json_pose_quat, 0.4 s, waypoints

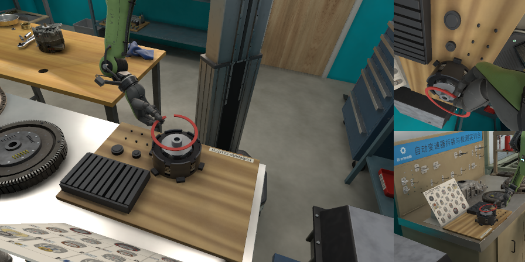R 113 -459 135, 94 35 3, 1 5 -100, 0, tips 16 41 124, 24 54 125, 6 53 124, -10 43 56. Base. Camera 655 -703 617, -61 44 -66, 53 84 7
{"arm": {"position": [0.113, -0.459, 0.135], "rotation": [0.597, -0.563, 0.413, -0.396], "gripper": 0.000, "thumb": [0.016, 0.041, 0.124], "index": [0.024, 0.054, 0.125], "middle": [0.006, 0.053, 0.124], "ring": [-0.010, 0.043, 0.056]}, "base": [0.000, 0.000, 0.000]}

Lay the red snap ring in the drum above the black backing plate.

{"arm": {"position": [0.106, -0.455, 0.129], "rotation": [0.595, -0.560, 0.398, -0.417], "thumb": [0.018, 0.062, 0.115], "index": [0.021, 0.044, 0.121], "middle": [0.006, 0.044, 0.120]}}
